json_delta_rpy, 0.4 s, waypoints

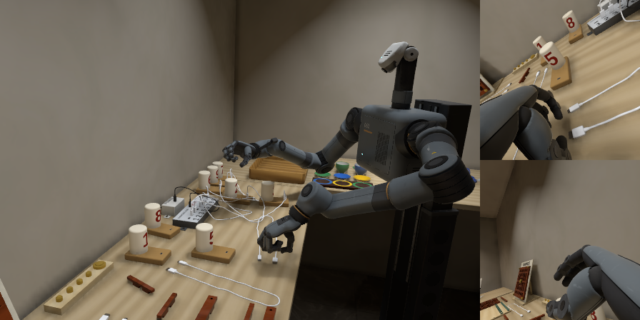R 611 -106 259, 33 87 -37, 82 -7 56, 34, tips 17 21 123, 26 72 125, 6 72 125, -13 40 67. L 531 189 40, -1 -1 -100, -99 10 1, 14, tips 17 -25 108, 26 -67 109, 6 -44 75, -13 -41 67. Base. Camera 826 1158 607, -17 -95 -26, -99 17 3

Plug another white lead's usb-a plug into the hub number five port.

{"right": {"position": {"x": -0.8, "y": 0.3, "z": -0.1}, "thumb": {"thumb_x": 0.0, "thumb_y": 0.5, "thumb_z": 0.0}, "index": {"index_x": -0.5, "index_y": 0.1, "index_z": 0.0}, "middle": {"middle_x": 0.0, "middle_y": -0.7, "middle_z": 0.0}, "ring": {"ring_x": -0.1, "ring_y": 0.0, "ring_z": -0.5}}, "left": {"position": {"x": 1.2, "y": -8.0, "z": -40.4}, "rotation": {"roll": 0.0, "pitch": 0.1, "yaw": 0.5}, "thumb": {"thumb_x": 0.1, "thumb_y": -0.3, "thumb_z": 0.3}, "index": {"index_x": 0.2, "index_y": 0.5, "index_z": -0.1}, "middle": {"middle_x": 0.0, "middle_y": -0.1, "middle_z": 0.0}, "ring": {"ring_x": -0.1, "ring_y": 0.0, "ring_z": -0.8}}}
